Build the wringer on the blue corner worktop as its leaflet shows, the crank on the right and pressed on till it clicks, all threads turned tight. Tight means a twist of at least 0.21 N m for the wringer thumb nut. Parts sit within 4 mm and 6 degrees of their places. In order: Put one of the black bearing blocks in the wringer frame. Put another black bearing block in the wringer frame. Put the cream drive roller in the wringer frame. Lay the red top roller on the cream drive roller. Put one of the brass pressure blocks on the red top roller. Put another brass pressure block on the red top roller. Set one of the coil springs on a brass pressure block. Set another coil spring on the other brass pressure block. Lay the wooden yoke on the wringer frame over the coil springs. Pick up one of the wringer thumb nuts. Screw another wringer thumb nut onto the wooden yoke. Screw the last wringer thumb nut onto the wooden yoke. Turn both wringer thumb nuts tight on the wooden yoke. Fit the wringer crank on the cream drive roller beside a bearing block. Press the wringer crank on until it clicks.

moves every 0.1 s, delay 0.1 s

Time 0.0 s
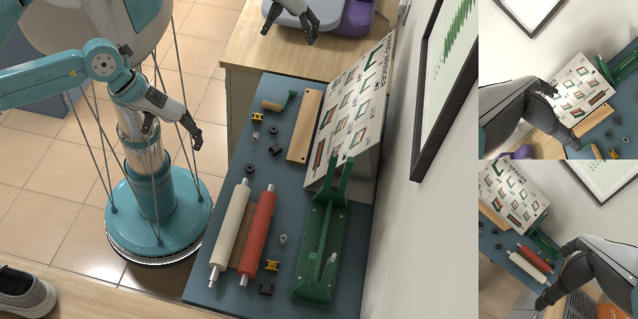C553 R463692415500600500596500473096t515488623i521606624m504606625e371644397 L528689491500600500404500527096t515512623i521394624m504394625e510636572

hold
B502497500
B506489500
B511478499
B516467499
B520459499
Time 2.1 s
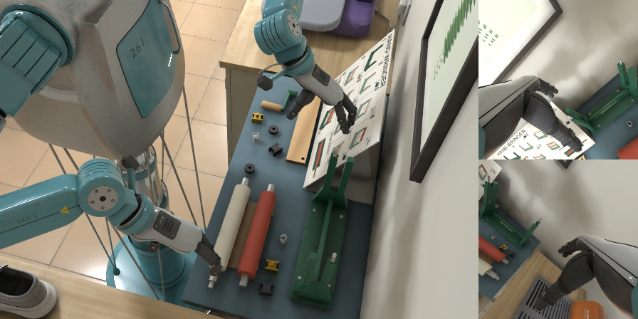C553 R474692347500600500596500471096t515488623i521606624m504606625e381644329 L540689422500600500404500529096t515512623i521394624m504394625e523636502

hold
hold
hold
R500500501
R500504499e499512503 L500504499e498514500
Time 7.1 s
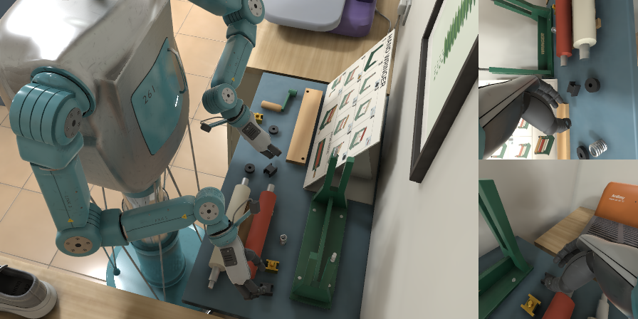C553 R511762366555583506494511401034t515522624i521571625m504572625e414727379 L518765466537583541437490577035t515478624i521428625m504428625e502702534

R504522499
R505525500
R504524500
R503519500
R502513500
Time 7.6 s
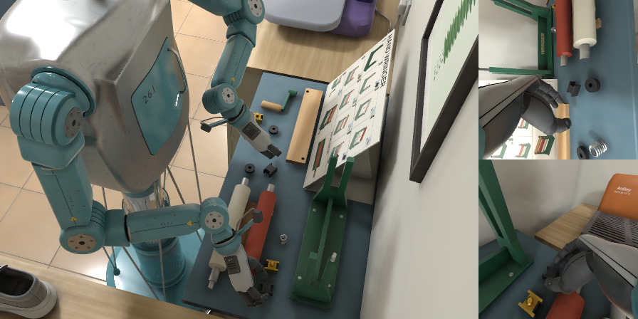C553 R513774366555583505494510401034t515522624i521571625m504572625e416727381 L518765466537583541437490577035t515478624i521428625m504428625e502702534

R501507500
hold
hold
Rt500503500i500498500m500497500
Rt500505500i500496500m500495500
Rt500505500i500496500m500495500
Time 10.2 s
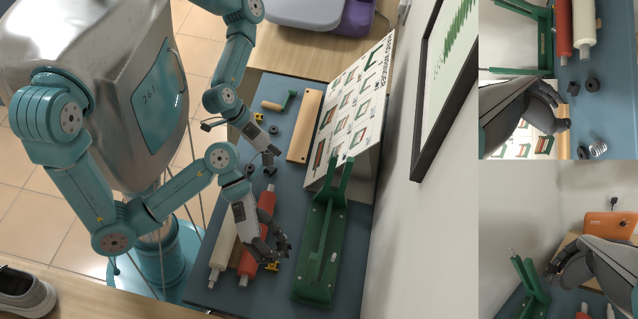C553 R522723368568572482475500403019t515529624i521564625m504564625e437724378 L518765466537583541437490577035t515478624i521428625m504428625e502702533

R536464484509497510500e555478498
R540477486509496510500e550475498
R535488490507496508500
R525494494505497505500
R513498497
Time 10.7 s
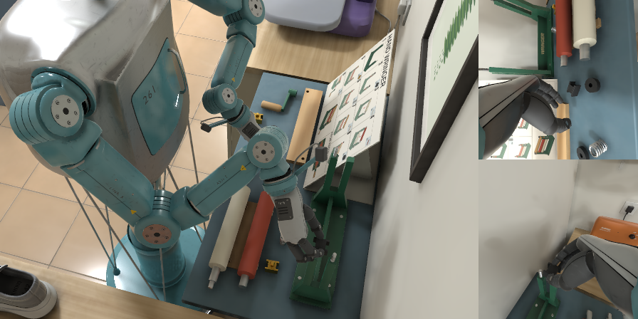C553 R539712363556583497480510403019t515529624i521564625m504564625e460713378 L518765466537583541437490577035t515478624i521428625m504428625e502702534

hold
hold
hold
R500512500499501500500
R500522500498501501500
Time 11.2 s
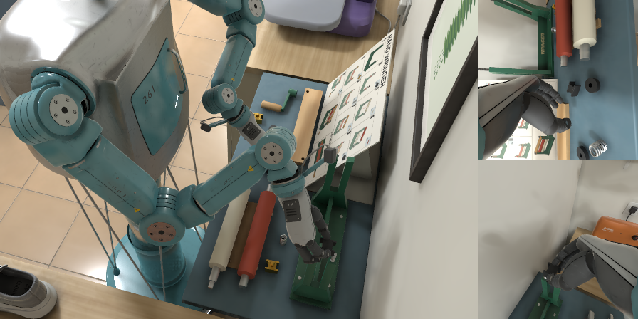C553 R540714362556583497479510403019t515529624i521564625m504564625e460713378 L518765466537583541437490577035t515478624i521428625m504428625e502702534

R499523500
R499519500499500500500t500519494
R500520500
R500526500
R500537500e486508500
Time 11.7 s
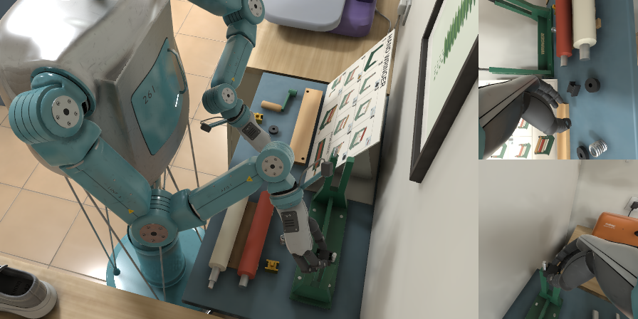C553 R540726362555583495479509403019t515529624i521564625m504564625e454716380 L518765466537583541437490577035t515478624i521428625m504428625e502702534

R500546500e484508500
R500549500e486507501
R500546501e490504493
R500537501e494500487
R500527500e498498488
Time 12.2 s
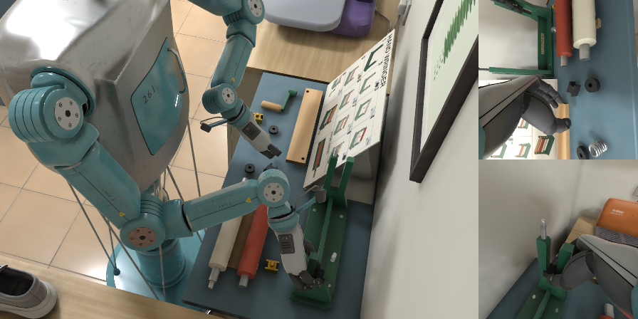C553 R540750362555583495479508403019t515529624i521564625m504564625e448719377 L518765466537583541437490577035t515478624i521428625m504428625e502702534

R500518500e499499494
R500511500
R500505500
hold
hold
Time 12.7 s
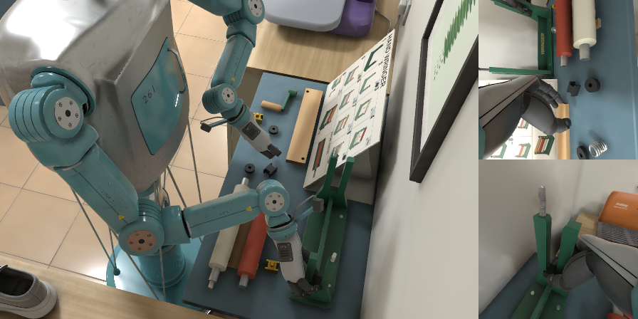C553 R540755362555583495479508403019t515529624i521564625m504564625e448719376 L518765466537583541437490577035t515478624i521428625m504428625e502702534

Rt501514496i499492497m501494498 L498500487500497500500
Rt500505499i500497499m500498499 L497500473500493501500
R500500500t500499500i500501500m500501500 L497500463500489501500
R498499501t500499500 L496500461500488500500e497514451
R491495503t500499500i500502500m500502500 L496499467500491499500
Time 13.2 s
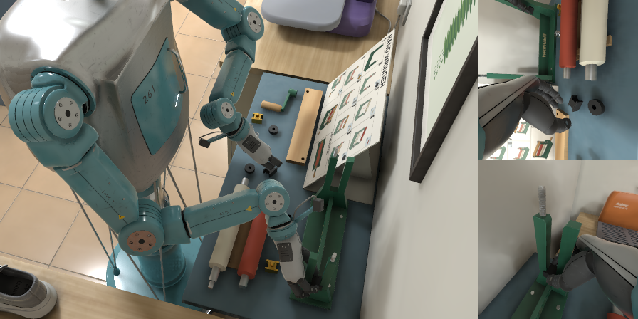C553 R540755363555583495479509403023t515527624i521566625m504566625e448719376 L517765452530584546427489567035t515478624i521428625m504428625e501709517

R483490504t500498500i500502500m500502500 L497499476500494499500
R478485506t500494500i500505500m500506500 L498500488
R476484507t500489500i500511500m500511500 L499500496
R479487506t500488500i500513500m500513500
R484490504t500491500i500509500e490503496
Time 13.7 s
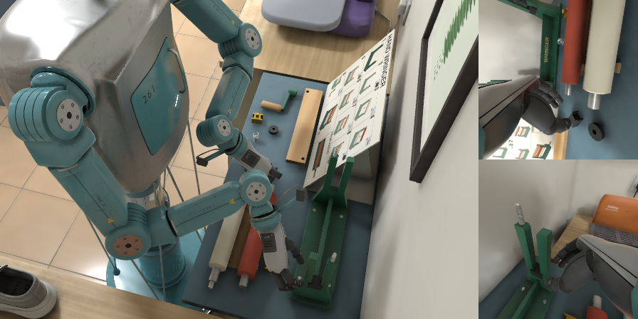C553 R529748366555583495479509403044t515518624i521576625m504577625e439722375 L516765446528583548423490563035t515478624i521428625m504428625e499710509

R491494502e495501496
hold
hold
hold
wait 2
L503509506
